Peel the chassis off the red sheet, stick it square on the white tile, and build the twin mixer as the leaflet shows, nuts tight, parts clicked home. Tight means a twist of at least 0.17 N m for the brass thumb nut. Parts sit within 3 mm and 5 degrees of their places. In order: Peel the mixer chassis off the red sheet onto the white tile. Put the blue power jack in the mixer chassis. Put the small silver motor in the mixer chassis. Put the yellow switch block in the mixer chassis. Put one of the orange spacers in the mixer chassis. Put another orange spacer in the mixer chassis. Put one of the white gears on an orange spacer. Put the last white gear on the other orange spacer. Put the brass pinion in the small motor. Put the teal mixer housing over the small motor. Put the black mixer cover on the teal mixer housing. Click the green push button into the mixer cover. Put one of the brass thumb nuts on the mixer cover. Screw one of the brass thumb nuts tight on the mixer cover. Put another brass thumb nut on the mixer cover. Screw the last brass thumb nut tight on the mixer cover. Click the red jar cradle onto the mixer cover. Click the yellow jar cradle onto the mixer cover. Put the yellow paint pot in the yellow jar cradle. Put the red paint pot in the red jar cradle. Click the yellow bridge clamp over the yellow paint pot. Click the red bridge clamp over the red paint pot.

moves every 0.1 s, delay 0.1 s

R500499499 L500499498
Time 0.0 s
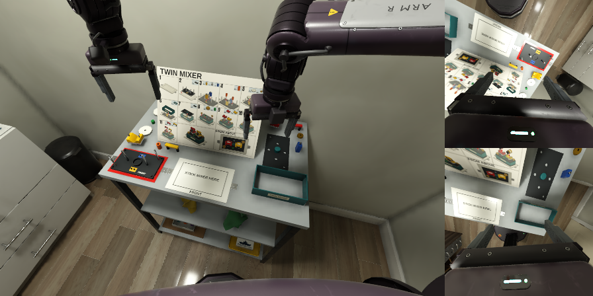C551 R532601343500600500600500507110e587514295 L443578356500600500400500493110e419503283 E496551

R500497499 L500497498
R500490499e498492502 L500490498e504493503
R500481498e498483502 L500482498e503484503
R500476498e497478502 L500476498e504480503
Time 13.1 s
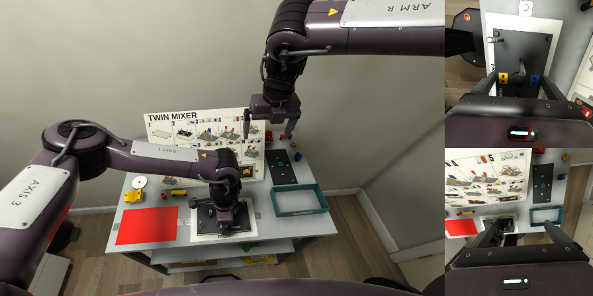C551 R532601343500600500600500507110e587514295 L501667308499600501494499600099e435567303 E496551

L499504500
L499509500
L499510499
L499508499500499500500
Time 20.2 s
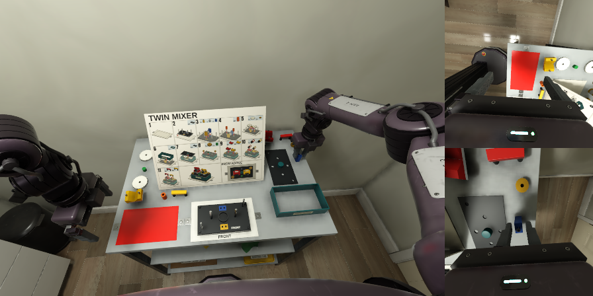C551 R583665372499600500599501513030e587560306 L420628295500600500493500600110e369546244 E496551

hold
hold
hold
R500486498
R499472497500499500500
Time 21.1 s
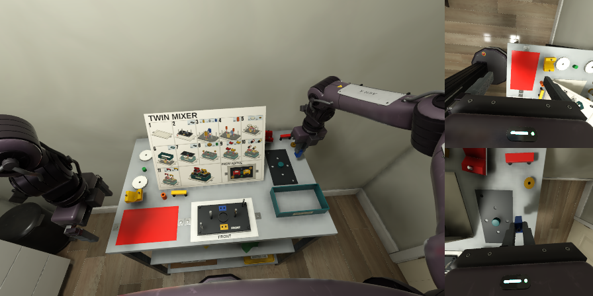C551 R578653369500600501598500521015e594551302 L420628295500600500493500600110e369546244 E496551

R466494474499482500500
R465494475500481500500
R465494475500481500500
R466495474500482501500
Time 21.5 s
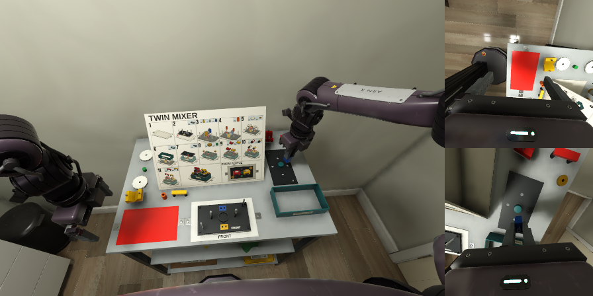C551 R563649359500600500588500547015e597546301 L420628296500600500493500600110e370546244 E496551

R465495474499482501500e493494504
R465495475499482500500e489492506
R465497475500481500500
R466500475500481500500
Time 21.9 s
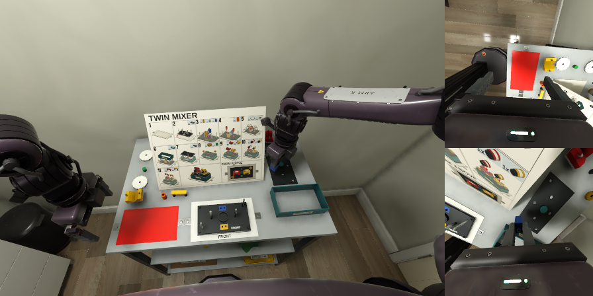C551 R547647348500600500571500570015e594543302 L420627296500600500493500600110e370546245 E496551

R466501475500482500500
R466502474500482501500
R466502475500482501500e481499509
R466502475500482500500e477497510
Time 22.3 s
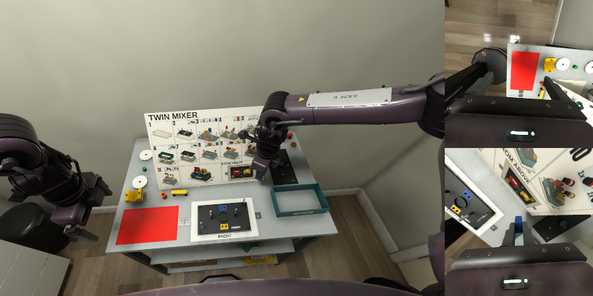C551 R532647338500600500549500587015e589543305 L420627296500600500493500600110e370546244 E496551

R466502475500481500500
R465503475499481500500
R466504475500482501500
R467505475500482501500
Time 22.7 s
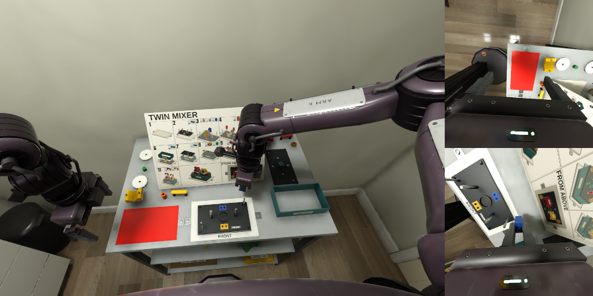C551 R517648327500600499522501598015e578542309 L420627296500600500493500600110e370546245 E496551

R470508477500483500500
R474512480500486500500e471505506
R484515487500491501500
R494516494
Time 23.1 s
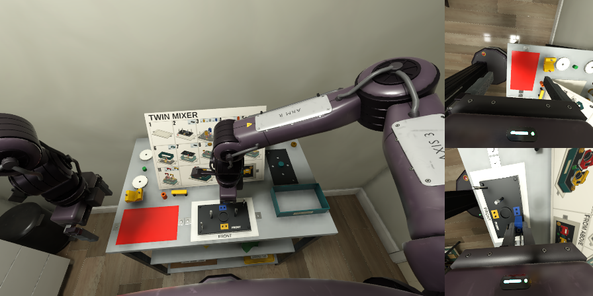C551 R503653317500600499496501600015e566545312 L420627296500600500493500600110e370546245 E496551

R499510498500499501500
hold
hold
R501499498
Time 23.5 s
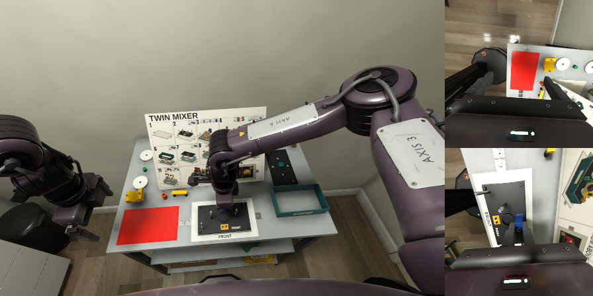C551 R501658316499600499493501600015e564548313 L420628296500600500493500600110e370546245 E496551

hold
hold
hold
hold
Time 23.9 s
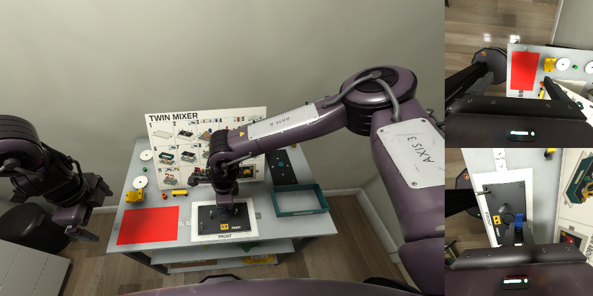C551 R501658316499600499493501600015e564548313 L420628296500600500493500600110e370546245 E496551

hold
R501502500501500499500
R501505501
R501507500
R501507500
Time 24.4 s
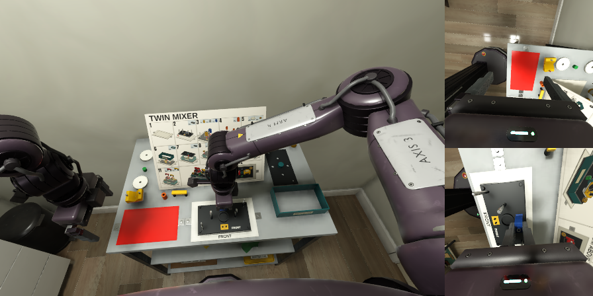C551 R501659317500600500493500600015e563549313 L420628296500600500493500600110e370546245 E496551

hold
R501501499
hold
hold
hold
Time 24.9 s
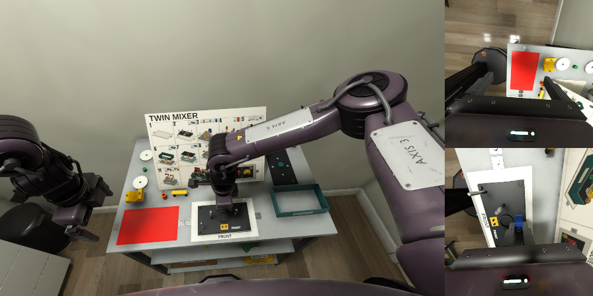C551 R501661317500600500493500600015e562550313 L420628296500600500493500600110e370546245 E496551

hold
R502499499
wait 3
R501503499
R501506499
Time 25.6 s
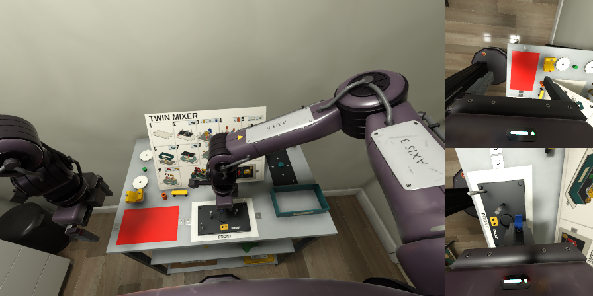C551 R501661317500600500493500600015e563550313 L420628296500600500493500600110e370546245 E496551

R501504499
hold
hold
R501501499500500500511
hold
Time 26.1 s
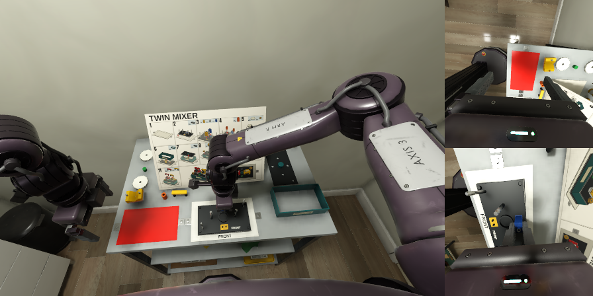C551 R501662317500600500493500600015e562551313 L420628296500600500493500600110e370546245 E496551

hold
hold
hold
hold
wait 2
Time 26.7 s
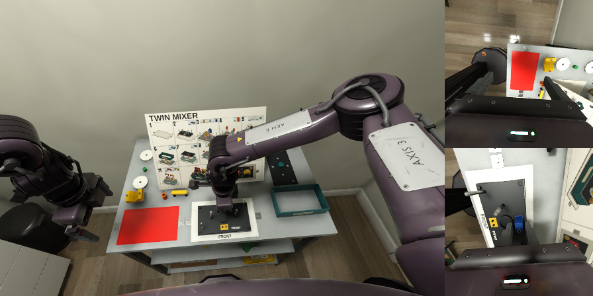C551 R501663317500600500493500600026e562552313 L420628296500600500493500600110e370546245 E496551

R501487500
R501473501500499500540
R501466506501494500540
R502465513503490500540e503473497
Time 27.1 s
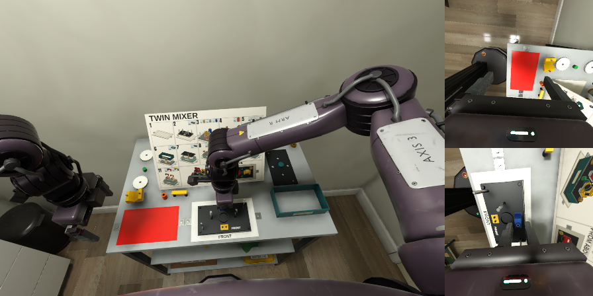C551 R501655317500600500491500600026e564548313 L420628296500600500493500600110e370546245 E496551

R501470519504486500540
R501476521505483500540
R501479522505483499540
R501481522505483499540
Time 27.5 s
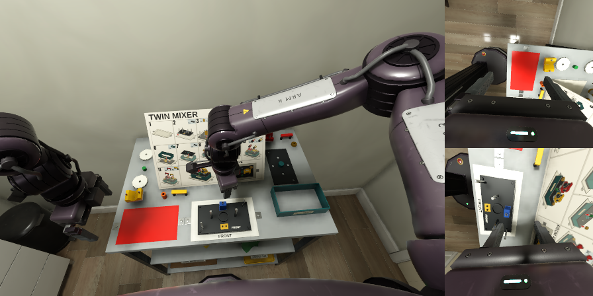C551 R501642326499600507469493595073e565536311 L420627296500600500493500600110e370546245 E496551

R501480522505483499530
R502480522505483499500
R501480522506483498500
R501480522506484498500
